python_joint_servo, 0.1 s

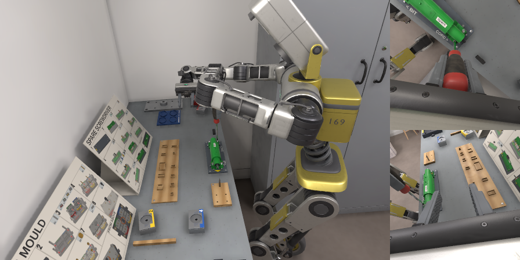R joints 72 33 -61 41 128 -99 -94, 544 -188 193, -21 86 -47, 97 24 0, 50. L joints 100 -12 -98 74 -78 83 -49, 380 -141 178, 0 0 -100, 72 -69 0, 29. Torso joints 393. Base. Camera 128 903 758, 28 -81 -52, -96 -29 -7
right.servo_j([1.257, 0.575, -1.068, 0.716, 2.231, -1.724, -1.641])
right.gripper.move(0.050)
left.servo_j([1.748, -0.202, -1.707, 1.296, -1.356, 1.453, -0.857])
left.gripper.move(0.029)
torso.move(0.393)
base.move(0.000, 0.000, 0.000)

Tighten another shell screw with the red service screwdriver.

right.servo_j([1.258, 0.573, -1.068, 0.712, 2.231, -1.726, -1.642])
left.servo_j([1.718, -0.203, -1.683, 1.290, -1.391, 1.474, -1.396])
left.gripper.move(0.022)
